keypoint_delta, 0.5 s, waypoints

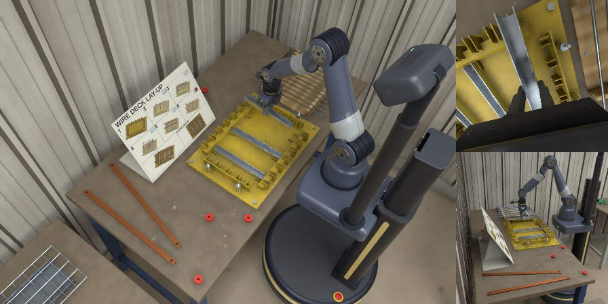R 173 1288 1138, 0 100 1, 68 0 73, 28. Base. Camera 2220, 0 81 58, 100 0 0

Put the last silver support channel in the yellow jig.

R519521475521500517480500480 B500500500
